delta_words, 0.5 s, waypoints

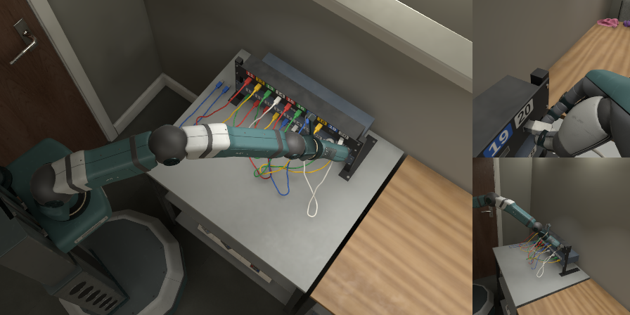R 299 1469 653, 28 79 55, 87 3 -48, 1, tips 15 36 124, 17 59 126, 7 45 62. Base. Camera 2480, -1 92 38, 100 1 0

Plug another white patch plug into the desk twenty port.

R left 3 up 1 away 9 tipaway 0 close 1t503517494i502482494m500500500 B500500501
